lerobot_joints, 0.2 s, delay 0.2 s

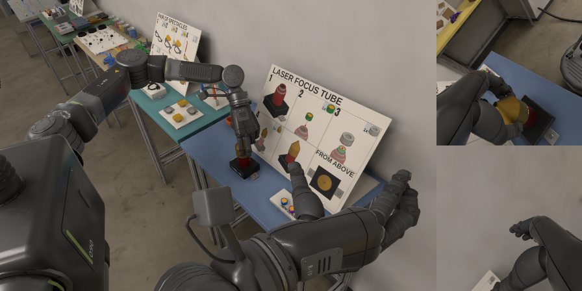R joints 63 61 -22 131 -129 67 -58, 469 -211 472, 59 79 -18, 80 -59 6, 96, tips 15 -12 123, 21 106 124, 4 106 125, -13 107 122, -28 104 102. L joints 95 55 -106 79 132 -69 -82, 476 281 96, -1 0 -100, 7 100 0, 38, tips 15 -20 124, 24 -73 126, 6 -74 125, -10 -40 59, -20 -39 54. Torso joints 324. Base. Camera 298 -415 756, 11 74 -66, 95 -27 -14
{"right_j1.pos": 62.8, "right_j2.pos": 61.4, "right_j3.pos": -21.6, "right_j4.pos": 130.5, "right_j5.pos": -129.0, "right_j6.pos": 67.1, "right_j7.pos": -58.0, "right_grip.pos": 100, "right_thumb_x.pos": 15.0, "right_thumb_y.pos": -12.0, "right_thumb_z.pos": 123.1, "right_index_x.pos": 21.1, "right_index_y.pos": 105.6, "right_index_z.pos": 124.2, "right_middle_x.pos": 4.0, "right_middle_y.pos": 106.3, "right_middle_z.pos": 125.3, "right_ring_x.pos": -12.5, "right_ring_y.pos": 106.7, "right_ring_z.pos": 121.6, "right_little_x.pos": -28.1, "right_little_y.pos": 104.4, "right_little_z.pos": 102.2, "left_j1.pos": 95.2, "left_j2.pos": 55.1, "left_j3.pos": -106.1, "left_j4.pos": 78.8, "left_j5.pos": 132.3, "left_j6.pos": -69.5, "left_j7.pos": -81.8, "left_grip.pos": 40, "left_thumb_x.pos": 15.2, "left_thumb_y.pos": -20.4, "left_thumb_z.pos": 124.3, "left_index_x.pos": 24.2, "left_index_y.pos": -73.4, "left_index_z.pos": 125.6, "left_middle_x.pos": 5.8, "left_middle_y.pos": -73.6, "left_middle_z.pos": 125.4, "left_ring_x.pos": -9.7, "left_ring_y.pos": -40.2, "left_ring_z.pos": 59.5, "left_little_x.pos": -20.5, "left_little_y.pos": -39.0, "left_little_z.pos": 53.9, "t1.pos": 324.2, "forward.pos": 0.0, "left.pos": 0.0, "turn_left.pos": 0.0}

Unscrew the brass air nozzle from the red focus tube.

{"right_j1.pos": 62.8, "right_j2.pos": 61.6, "right_j3.pos": -21.8, "right_j4.pos": 130.6, "right_j5.pos": -129.1, "right_j6.pos": 66.9, "right_j7.pos": -57.8, "right_grip.pos": 100, "right_thumb_x.pos": 14.9, "right_thumb_y.pos": -12.0, "right_thumb_z.pos": 123.1, "right_index_x.pos": 21.1, "right_index_y.pos": 105.6, "right_index_z.pos": 124.2, "right_middle_x.pos": 3.9, "right_middle_y.pos": 106.3, "right_middle_z.pos": 125.3, "right_ring_x.pos": -12.6, "right_ring_y.pos": 106.7, "right_ring_z.pos": 121.6, "right_little_x.pos": -28.2, "right_little_y.pos": 104.3, "right_little_z.pos": 102.2, "left_j1.pos": 106.0, "left_j2.pos": 65.2, "left_j3.pos": -119.1, "left_j4.pos": 99.6, "left_j5.pos": 111.8, "left_j6.pos": -39.8, "left_j7.pos": -29.6, "left_grip.pos": 24, "left_thumb_x.pos": 16.9, "left_thumb_y.pos": -37.2, "left_thumb_z.pos": 121.2, "left_index_x.pos": 23.1, "left_index_y.pos": -64.2, "left_index_z.pos": 124.2, "left_middle_x.pos": 5.8, "left_middle_y.pos": -64.4, "left_middle_z.pos": 123.1, "left_ring_x.pos": -9.6, "left_ring_y.pos": -41.9, "left_ring_z.pos": 56.0, "left_little_x.pos": -20.5, "left_little_y.pos": -40.0, "left_little_z.pos": 52.4, "t1.pos": 325.2, "forward.pos": 0.0, "left.pos": 0.1, "turn_left.pos": 0.0}
